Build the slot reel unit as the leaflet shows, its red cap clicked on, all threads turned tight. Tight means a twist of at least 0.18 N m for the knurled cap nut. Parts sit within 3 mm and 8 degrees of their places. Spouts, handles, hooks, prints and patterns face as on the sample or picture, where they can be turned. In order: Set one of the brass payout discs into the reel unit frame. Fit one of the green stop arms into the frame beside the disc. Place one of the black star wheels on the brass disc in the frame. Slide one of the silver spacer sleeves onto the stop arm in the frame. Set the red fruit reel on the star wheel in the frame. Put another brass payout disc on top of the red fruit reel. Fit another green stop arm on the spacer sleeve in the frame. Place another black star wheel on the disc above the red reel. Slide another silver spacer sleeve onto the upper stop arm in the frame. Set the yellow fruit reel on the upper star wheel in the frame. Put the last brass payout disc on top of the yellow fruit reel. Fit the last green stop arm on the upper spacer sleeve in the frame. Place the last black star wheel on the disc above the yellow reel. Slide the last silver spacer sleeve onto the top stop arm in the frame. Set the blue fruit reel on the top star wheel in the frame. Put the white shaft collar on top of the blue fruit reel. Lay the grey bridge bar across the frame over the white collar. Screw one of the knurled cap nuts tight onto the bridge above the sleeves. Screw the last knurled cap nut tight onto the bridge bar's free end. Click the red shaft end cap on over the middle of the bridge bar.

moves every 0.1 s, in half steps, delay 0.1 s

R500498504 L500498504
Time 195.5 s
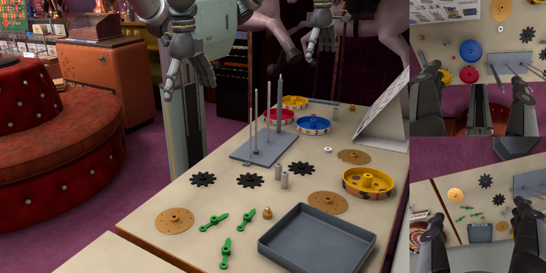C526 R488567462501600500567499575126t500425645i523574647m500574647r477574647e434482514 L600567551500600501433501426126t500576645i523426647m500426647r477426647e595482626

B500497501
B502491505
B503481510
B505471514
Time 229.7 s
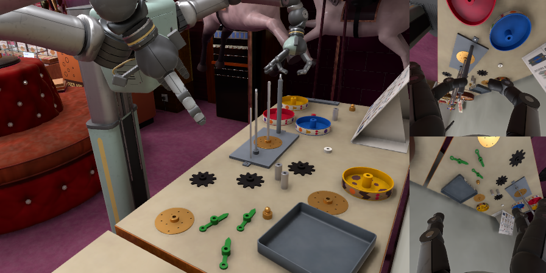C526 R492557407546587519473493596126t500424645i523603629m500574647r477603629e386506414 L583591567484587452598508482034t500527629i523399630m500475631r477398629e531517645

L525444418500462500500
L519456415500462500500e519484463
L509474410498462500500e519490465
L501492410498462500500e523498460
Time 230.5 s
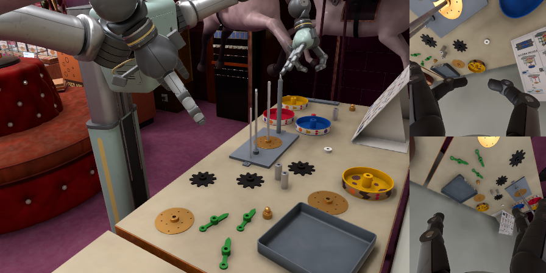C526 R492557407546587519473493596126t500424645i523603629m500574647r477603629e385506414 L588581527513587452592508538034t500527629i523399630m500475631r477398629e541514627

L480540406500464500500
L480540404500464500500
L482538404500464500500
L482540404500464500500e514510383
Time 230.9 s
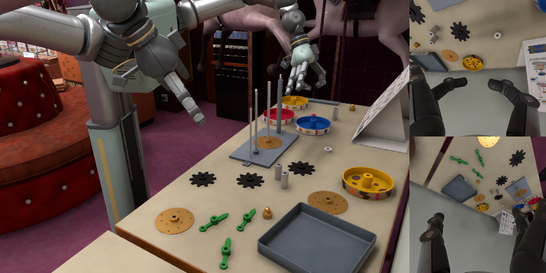C526 R492557407546587519473493596126t500424645i523603629m500574647r477603629e385506414 L585590506525587457579508561034t500527629i523399630m500475631r477398629e547517608

L482538406498464498500e504510378
L481536410498466498500
L484530422500470500500
L489522441500476500500
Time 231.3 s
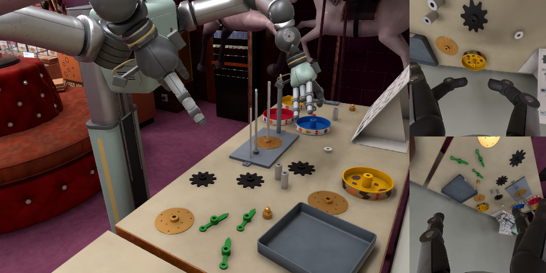C526 R492557407546587519473493596126t500424645i523603629m500574647r477603629e385506414 L582599484536586465559507580034t500527629i523399630m500475631r477398629e549520582

L491516459498484500500
L492510475498490500500
L495504490500494500500
hold
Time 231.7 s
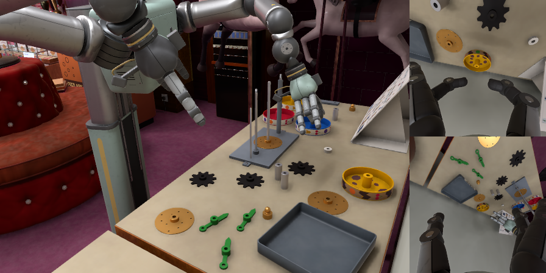C526 R492557407546587519473493596126t500424645i523603629m500574647r477603629e385506414 L580603474540587470548508588034t500527629i523399630m500475631r477398629e547523568

hold
hold
hold
L500496504
hold
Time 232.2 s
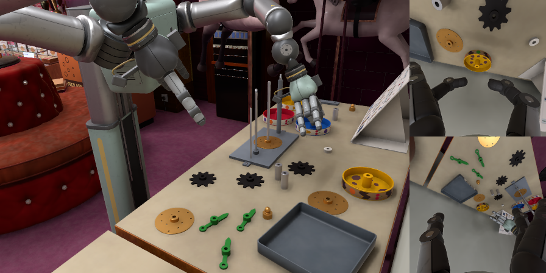C526 R492557407546587519473493596126t500424645i523603629m500574647r477603629e385506414 L580603473541587471547508588034t500527629i523399630m500475631r477398629e546524567

L500496504
hold
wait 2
B498500496
B491502484
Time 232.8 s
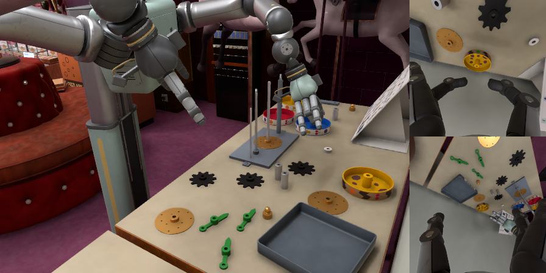C526 R492557407546587519473493596126t500424645i523603629m500574647r477603629e385506414 L580603474541587471547508588034t500527629i523399630m500475631r477398629e546523567

B481504467
B473506451
B468507442
B464509436
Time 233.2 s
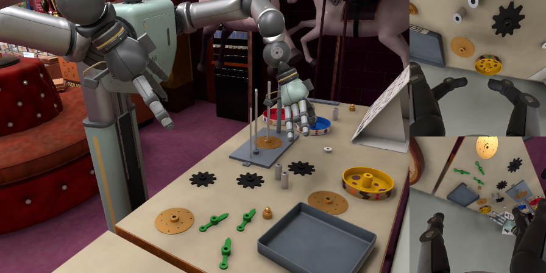C526 R474557405547587515482493598126t500424645i523603629m500574647r477603629e367506422 L568603464538587467555508583034t500527629i523399630m500475631r477398629e542523560

B464509436
B469508442
B474506451
B482504467
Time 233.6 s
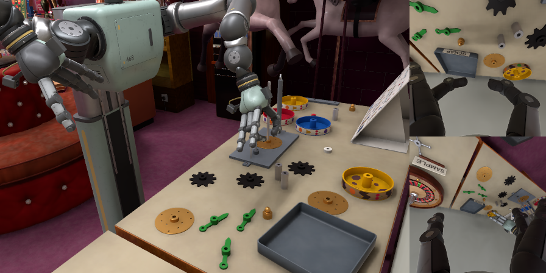C526 R432556408550586505501493600126t500424645i523603629m500574647r477603629e333506444 L536603448531586461570507571034t500527629i523399630m500475631r477398629e530523547

B492502484
hold
hold
hold
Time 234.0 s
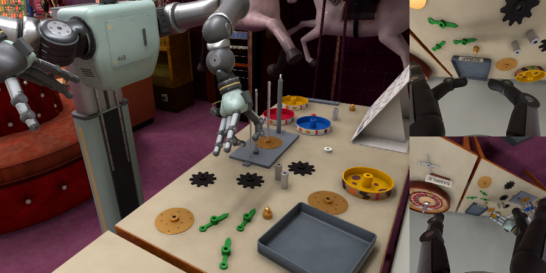C526 R420557411550586502508493599126t500424645i523603629m500574647r477603629e323506453 L526603443529586459574507567034t500527629i523399630m500475631r477398629e526524542

hold
hold
hold
hold
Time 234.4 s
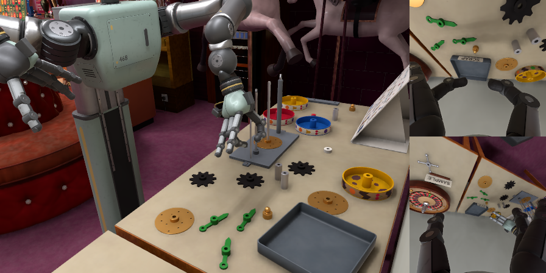C526 R420557410550587502508493599126t500424645i523603629m500574647r477603629e323506453 L526603443529587459574508567034t500527629i523399630m500475631r477398629e526523542

hold
hold
L497508494m500501500
L491522483t500499500i500499499m500502499
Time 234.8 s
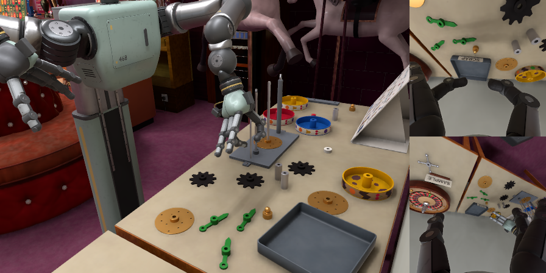C526 R421557410550587502508493599126t500424645i523603629m500574647r477603629e323506453 L527603443528587459574508567034t500527629i523399630m500475631r477398629e526523542

L486538471t500497499i500501500m500506498r500502501
L485552461t500499500i500499499m500501500r500500499
L480566448i500497497r500499499
L479574440i500497498
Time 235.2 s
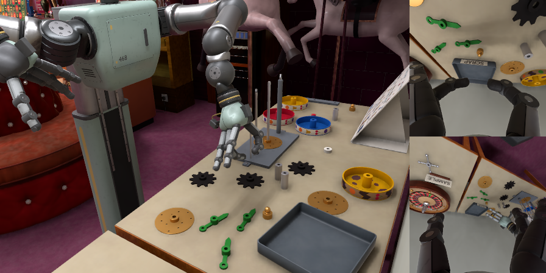C526 R420557410550587502508493599126t500424645i523603629m500574647r477603629e323506453 L524611437528587459574507567029t500525629i523401633m500479630r477399631e522529536

L479574444500500498500i500496496
L482570454i500497497
L486560471i500498498
L495546488
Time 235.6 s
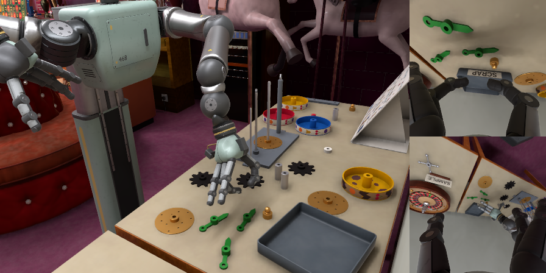C526 R420557410550587502508493599126t500424645i523603629m500574647r477603629e323506453 L520628424529587460574507567031t500525629i523398630m500477631r477397629e508542524

L498534498
L500524504
L500510504
hold
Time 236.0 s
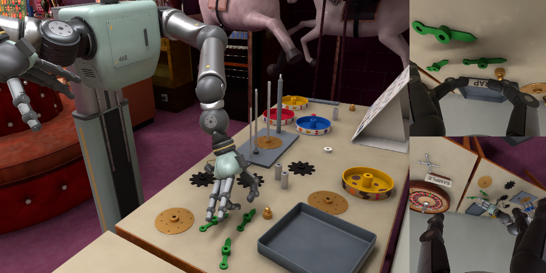C526 R420557410550587502508493599126t500424645i523603629m500574647r477603629e323506453 L519637422529587459574507567031t500525629i523397629m500477631r477397629e504548521

hold
hold
hold
L502510504498502500500
L504524504
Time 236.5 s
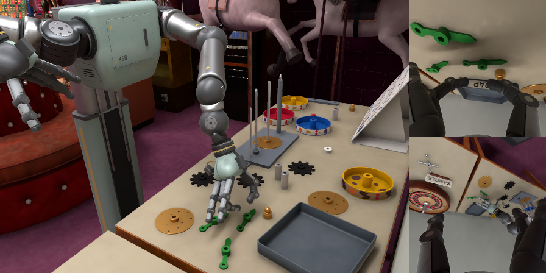C526 R420557410550587502508493599126t500424645i523603629m500574647r477603629e323506453 L519637422529587459574507567031t500525629i523397629m500477631r477397629e504548521

L506534504
L504536504e481518490
L502530504e483518493
L502520504
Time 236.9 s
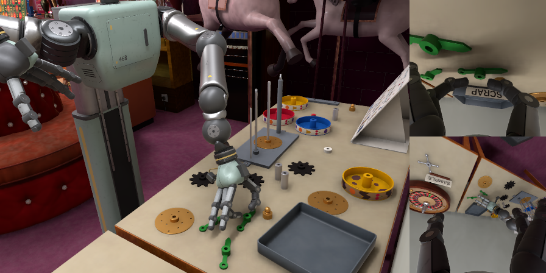C526 R421557410550587502508493599126t500424645i523603629m500574647r477603629e323506453 L520644422528586458575507566031t500525629i523397629m500477631r477397629e503552521

L502512504
L500504504
hold
hold
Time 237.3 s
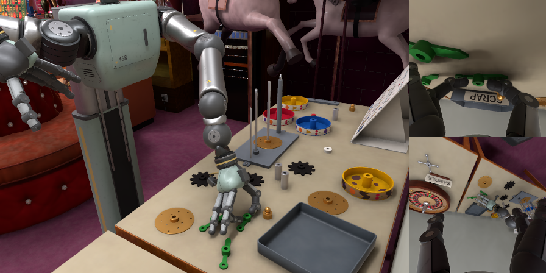C526 R420557410550587502508493599126t500424645i523603629m500574647r477603629e323506453 L520647422529586458575507566030t500525628i523397629m500477631r477397629e502554521

Lt500501502
Lt500502502
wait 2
Lt500498501m500503500
Lt500496501m500505500
hold
Lt500497501m500505500
Lt500498501m500502500
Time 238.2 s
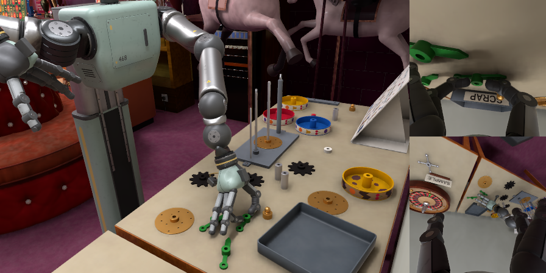C526 R420557410550587502508493599126t500424645i523603629m500574647r477603629e323506453 L520647422529586458574507566023t500521628i523397629m500481631r477397629e502554521

Lt500498501m500500499
Lt500497501
Lt500497501
Lt500497501
Lt500497501
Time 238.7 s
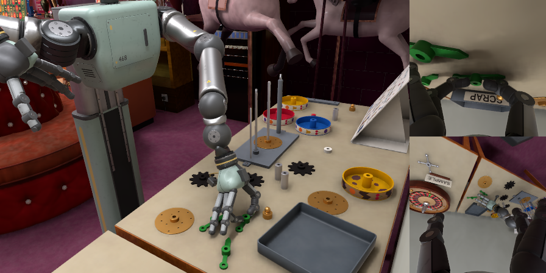C526 R420557410550587502508493599126t500424645i523603629m500574647r477603629e323506453 L520647422529586458574507566020t500518628i523397629m500480630r477397629e502554521

Lm500501500
Lt500498501m500501500
Lt500498501
hold
Lt500501500i500501501m500505498r500501501
Lt500494496i500505504m500517492r500505504
Lt500488492i500506505m500526484r500506505
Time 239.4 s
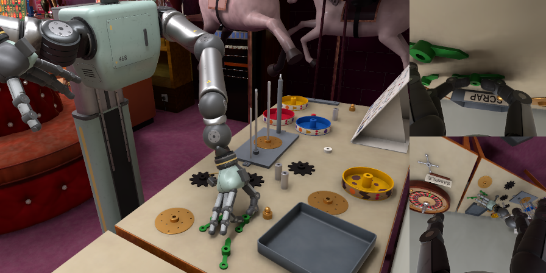C526 R420557410550587502508493599126t500424645i523603629m500574647r477603629e323506453 L520647422529586458575507566017t500514628i523397629m500479631r477397629e502554521

Lt500486490i500506505m500527482r500506505
Lt500485490i500506505m500527482r500506505
Li500506505r500506505
Li500506505r500507505
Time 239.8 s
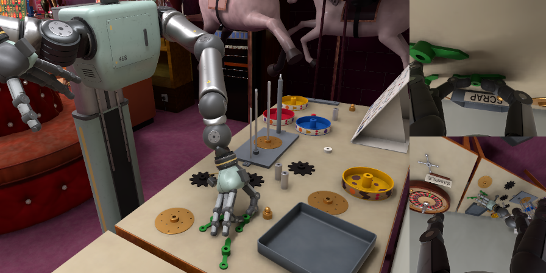C526 R420557410550587502508493599126t500424645i523603629m500574647r477603629e323506453 L520647422529586458575507566015t500514627i523403633m500481630r477404635e502554521

Li500506505r500507504
hold
L500494504t500485490i500507505r500506504
L500482504r500507504
